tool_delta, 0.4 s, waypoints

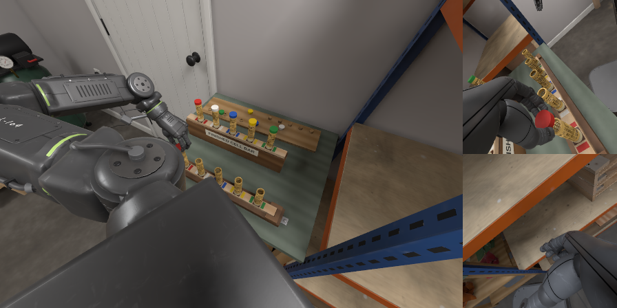R 367 490 -212, -63 48 61, 74 61 28, 81, tips 13 -10 103, 18 89 104, 3 90 105, -11 90 102, -24 88 86. L -173 448 374, 0 100 0, -90 0 44, 21, tips 13 -23 104, 20 -56 105, 5 -56 105, -8 -36 47, -18 -35 43. Base. Head 53 53. Camera 595, 0 80 61, 100 0 0

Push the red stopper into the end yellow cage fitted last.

R500500500500500500500 L499500515500500499486t501490497i499504499m500505498r500500500l501501501 B500501500 E499500
